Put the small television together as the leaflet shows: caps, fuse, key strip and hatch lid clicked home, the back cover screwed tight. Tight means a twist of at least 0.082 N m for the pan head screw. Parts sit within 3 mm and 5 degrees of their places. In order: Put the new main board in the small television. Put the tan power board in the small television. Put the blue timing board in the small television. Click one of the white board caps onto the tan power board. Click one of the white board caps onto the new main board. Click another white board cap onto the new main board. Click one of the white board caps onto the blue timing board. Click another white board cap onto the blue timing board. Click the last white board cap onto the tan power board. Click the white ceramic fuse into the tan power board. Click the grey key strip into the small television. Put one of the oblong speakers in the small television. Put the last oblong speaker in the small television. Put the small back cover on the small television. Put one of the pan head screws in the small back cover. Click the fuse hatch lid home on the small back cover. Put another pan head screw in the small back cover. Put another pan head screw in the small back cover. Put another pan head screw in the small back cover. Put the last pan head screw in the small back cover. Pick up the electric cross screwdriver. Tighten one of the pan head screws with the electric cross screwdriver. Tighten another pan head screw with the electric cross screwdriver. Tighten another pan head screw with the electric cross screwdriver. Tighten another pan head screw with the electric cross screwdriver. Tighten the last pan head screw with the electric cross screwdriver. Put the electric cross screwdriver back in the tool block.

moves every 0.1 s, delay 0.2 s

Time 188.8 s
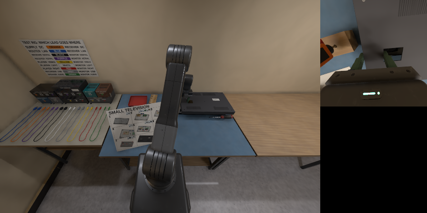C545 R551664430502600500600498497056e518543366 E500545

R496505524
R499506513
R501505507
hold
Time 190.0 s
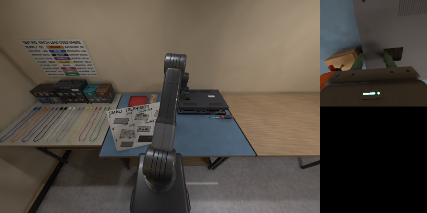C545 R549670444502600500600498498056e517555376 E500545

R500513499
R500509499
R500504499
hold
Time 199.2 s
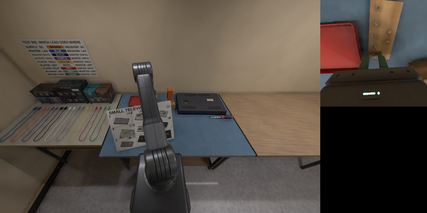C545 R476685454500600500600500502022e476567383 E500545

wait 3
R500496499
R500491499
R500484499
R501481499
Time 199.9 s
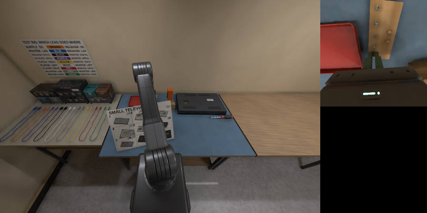C545 R476685454500600500600500502008e476567382 E500545

R501483499
R501488499
hold
R500498500
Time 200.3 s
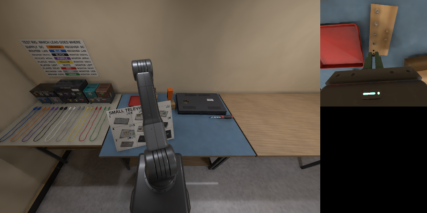C545 R476678454500600500600500502008e477563380 E500545

hold
hold
R503494497
R507486495
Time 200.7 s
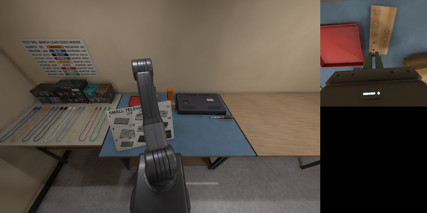C545 R476677454500600500600500502008e477562380 E500545

R513475492500501500500
R518466489500501500500
R521461487
R522459486
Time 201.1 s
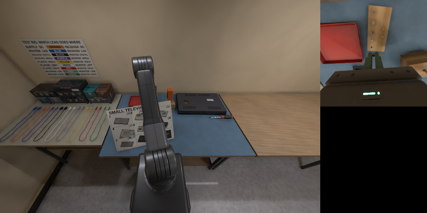C545 R479671452500600500600500502008e479557377 E500545

R523460484500501500500
R523463480
R523471473
R524480466
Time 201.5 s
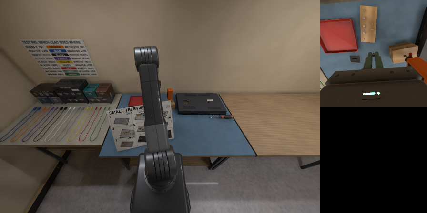C545 R488653447500600501600500501008e485544368 E500545

R525489461499501500500
R526495460
R532499466
R539500474500501499500
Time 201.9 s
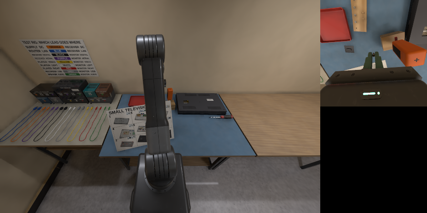C545 R499644432499600500600501500008e491532357 E500545

R544500484
R546500492
R547503495
R546508495500501500500
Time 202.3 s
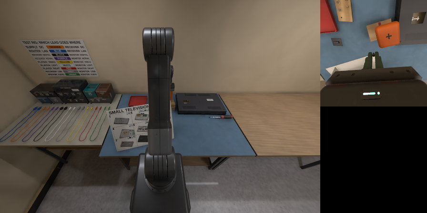C545 R518644421500600500600500499008e501527351 E500545

R541517492
R535526490
R529534490
R523537492500501499500
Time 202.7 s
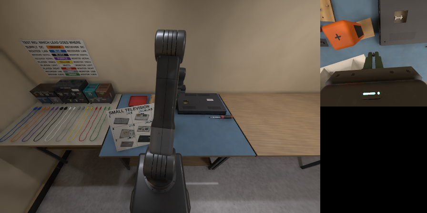C545 R535648418499600500600501498008e508529353 E500545

R516535500
R509530507
R504521510
R501512509
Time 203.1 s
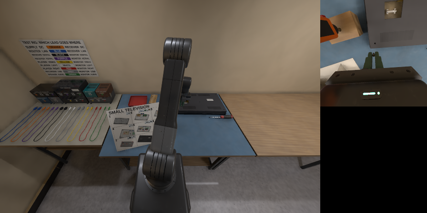C545 R546666416500600500600500497008e516540363 E500545

R500505505
R499501501
hold
hold
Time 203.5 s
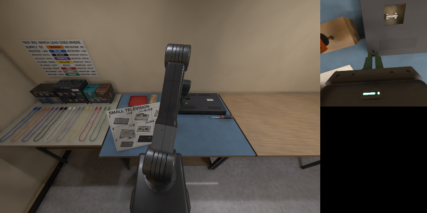C545 R547671420500600500600500497008e517543366 E500545

hold
hold
R499499499
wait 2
R499503499
R499507499
R499508499
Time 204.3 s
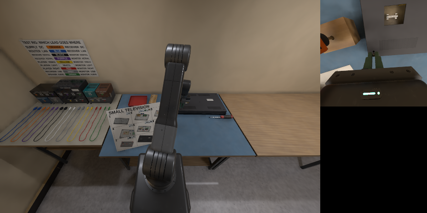C545 R547672420500600500600500497008e517543367 E500545

R500507499
R500507499
R500506499
R499503499
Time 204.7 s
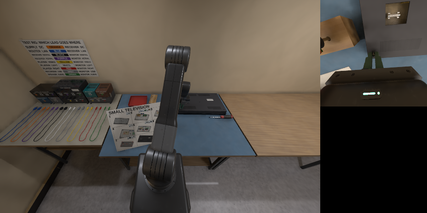C545 R547675420500600500600500497008e517545368 E500545

hold
hold
R499501499500500500514
R499501499500500500513
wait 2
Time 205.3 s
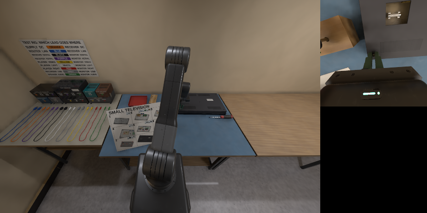C545 R547676420500600500600500497008e517545369 E500545

hold
R500499499
hold
hold
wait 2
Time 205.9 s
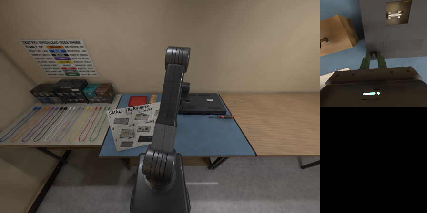C545 R547676420500600500600500497021e517546369 E500545

hold
R499494499
R499487497
R499479490
R497474483500499500505
R488469484500494500500
R477466490500489500500
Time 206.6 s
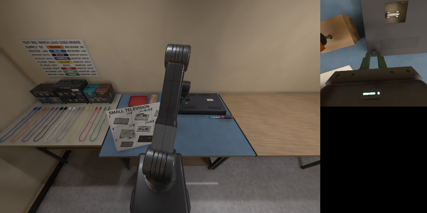C545 R546671418500600500600500497021e517542365 E500545

R466462498500483500500
R460459503500479500500
R457458504500478500500
R456460504500478500500
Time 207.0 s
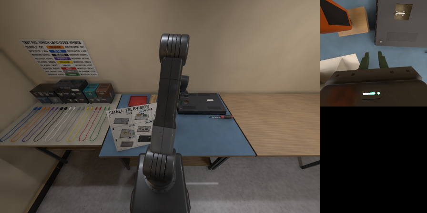C545 R537656414500600501599500514026e510531355 E500545

R451471505499478500500
R447486506499478500500
R447507507500478501500
R449524506500478501500
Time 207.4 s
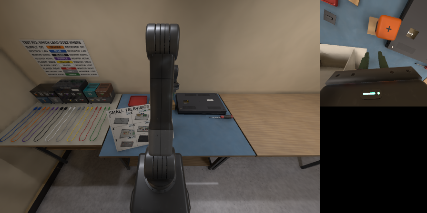C545 R517640417500600500589499546026e499524346 E500545

R451533505500478500500
R452534505501478500500
R452534505501478501500
R452534505500478501500
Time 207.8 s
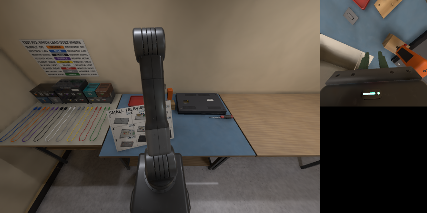C545 R494648420501600500568500574026e488528351 E500545

R452534506500478501500
R453533505500479501500
R459529504501482500500
R467523503501485500500
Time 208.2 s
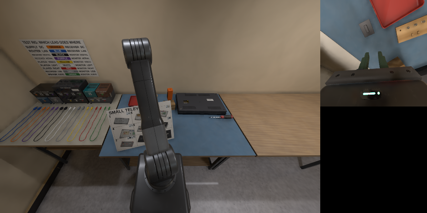C545 R473664423500600500539500592026e476537360 E500545

R478515502500489501500
R488509501500493501500
R495504500
hold
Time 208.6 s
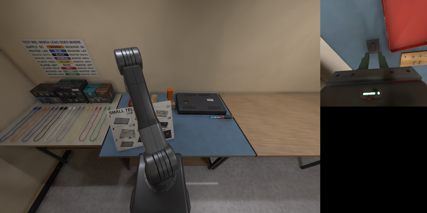C545 R458675425500600500516500599026e466546365 E500545

hold
hold
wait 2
R502499499
hold
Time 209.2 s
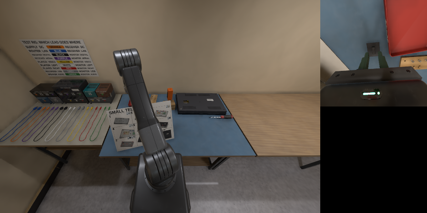C545 R456676425500600500513500599026e465547365 E500545

hold
hold
R502502499
R503507499
R502514499
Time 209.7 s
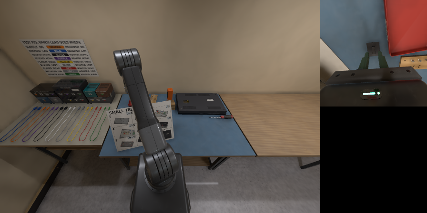C545 R456676425500600500513500599026e465547365 E500545

R501519499
R501519499
R501515499
R501509499
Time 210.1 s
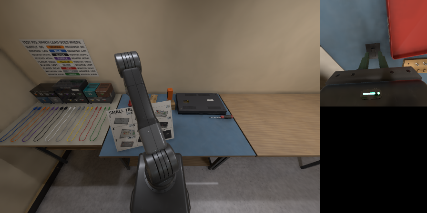C545 R457684425500600500513500599026e464552369 E500545

R501504500
R501501499
R500500499
hold
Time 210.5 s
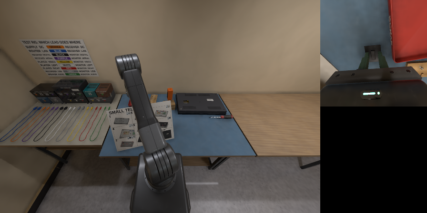C545 R457687425500600500513500599026e463554370 E500545

R501499499500500500474
hold
hold
hold
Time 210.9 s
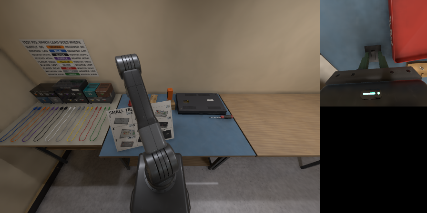C545 R457687425500600500513500599026e463554370 E500545

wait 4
R500496499
R500491499
R501484499
R501480499
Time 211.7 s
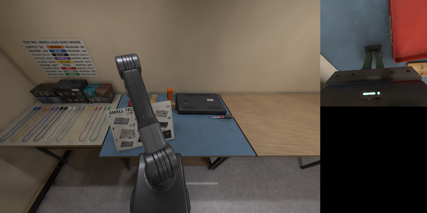C545 R457687425500600500513500599011e463554370 E500545

R501484499
R501489499
R501494500
hold
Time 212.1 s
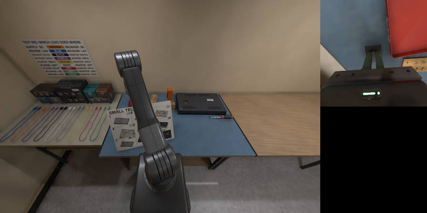C545 R457680425500600500513500599011e464549367 E500545

hold
hold
R504495501
R510489504
R518481508
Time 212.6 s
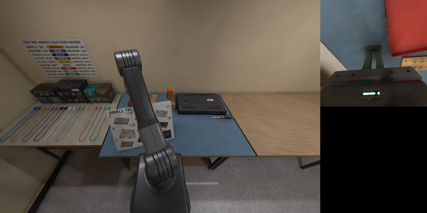C545 R457678425500600500513500599011e465548366 E500545

R525476510501499500500
R532473509
R536473509500499500500
R539476513
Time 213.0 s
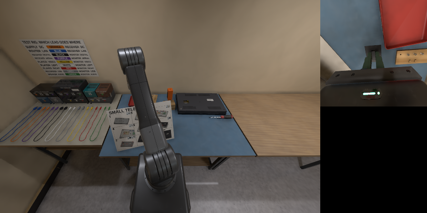C545 R464671429500600500513500599011e470545365 E500545

R539481518
R537488525500499499500
R534494531500498499500
R532498535
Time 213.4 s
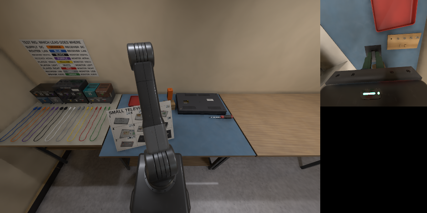C545 R481661435500600500512500599011e481541365 E500545

R531499535500499500500
R532499533
R535499531501499500500
R539499526
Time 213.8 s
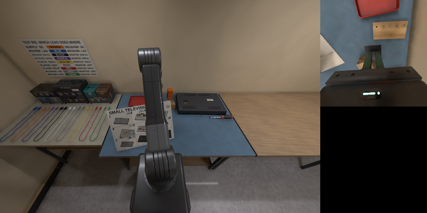C545 R496659450500600499510501600011e488549373 E500545

R542499519501499500500
R545499510
R547499503500499500500
R547499495500498500500
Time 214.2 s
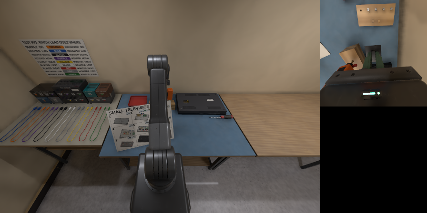C545 R515659462500600500508500600011e500559380 E500545

R546500489
R545499486
R545499484500499499500
R545499484
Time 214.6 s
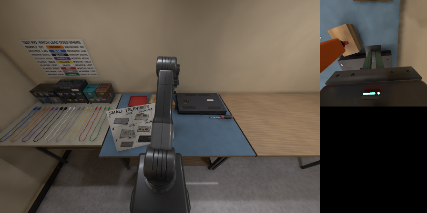C545 R533659460499600500506500600011e508560380 E500545

R545499484501499500500
R543500484500499500500
R539502483500499500500
R524509483500499499500
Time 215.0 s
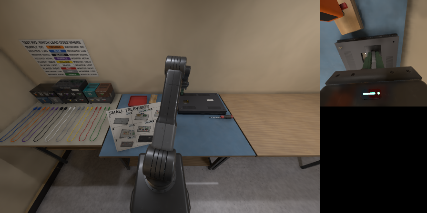C545 R554660453500600500505500600011e519558378 E500545

R508514483
R497513488
R494510492
R495505496
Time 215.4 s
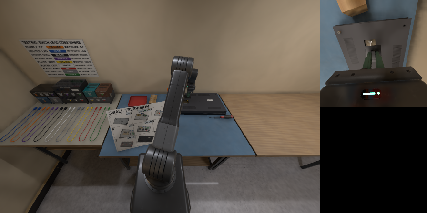C545 R565664446500600500504500600011e525558376 E500545

R497501498
hold
hold
hold
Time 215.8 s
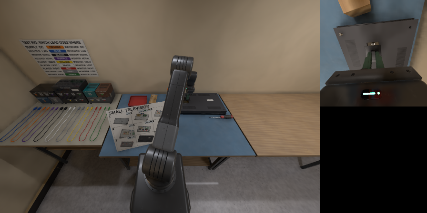C545 R563667444500600500504500600011e525558376 E500545

hold
R498499499
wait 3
R498504499499500502500
R498509499497500504500
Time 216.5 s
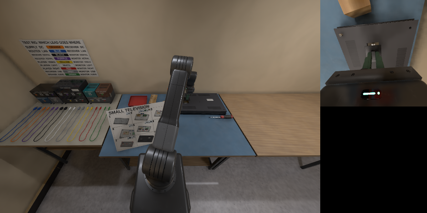C545 R563667444500600500504500600011e525557376 E500545

R499513499495500505500
R499513499495499505500
R499511499
R499507499
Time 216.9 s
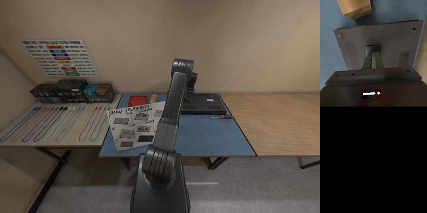C545 R562671444494600495503506600011e526562378 E500545

R500503500
R501501501
R501501500503500497500
R500502499505500495500
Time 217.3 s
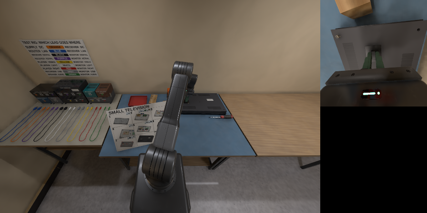C545 R563674444493600493503507600011e527566380 E500545

R498502499505500495500
R498503499504500496500
R499505499
R499508499
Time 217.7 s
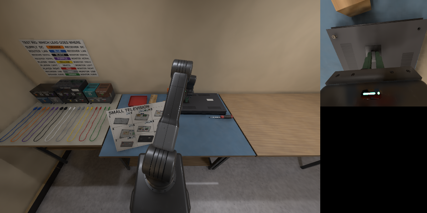C545 R563675444500600500503500600011e526562379 E500545

hold
hold
R499506499
R499504499
R498502499
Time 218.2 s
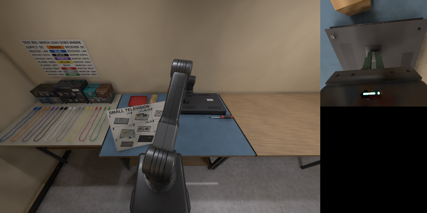C545 R563676444500600500503500600011e526563379 E500545

R498500499
hold
hold
R499500499500500500514
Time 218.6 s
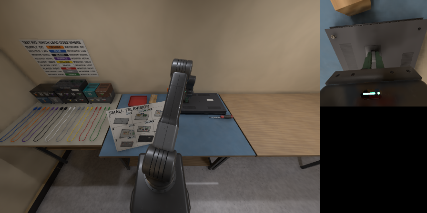C545 R563676444500600500503500600011e525562379 E500545

R499500499500500500512
hold
hold
hold
hold
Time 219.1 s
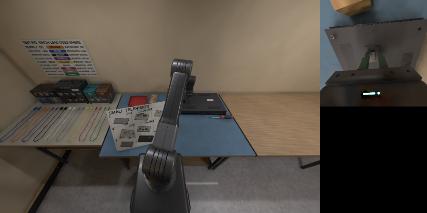C545 R563676444500600500503500600023e525562378 E500545

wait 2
R499493499
R498485499500501500505
R496474500500502500500
R492466502500504500500
R478468510500510500497
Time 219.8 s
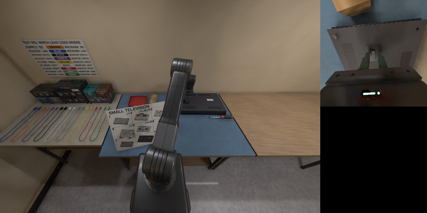C545 R563673444500600500503500600023e525561377 E500545

R463475520500515500500
R455486528500517500500
R452495532500518500500
R449500531500518500500
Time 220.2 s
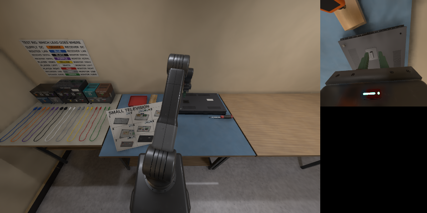C545 R553660449500600500518500598028e519555376 E500545

R446500527500518500500
R443499519500519501500
R442499511501519501500
R441499503501518500500
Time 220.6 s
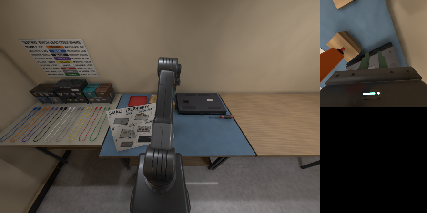C545 R531659463500600500544500590025e507562382 E500545

R440499496500518500500
R440500492500518500500
R443503492500518500500
R453514495500516501500
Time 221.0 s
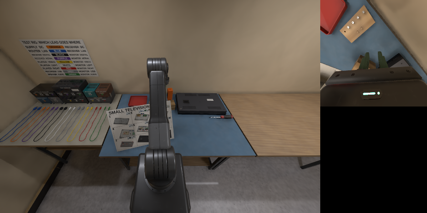C545 R505659466500600500568500573025e493561382 E500545

R465525498500513501500
R474528496500508501500
R480524492500504500500
R486516491
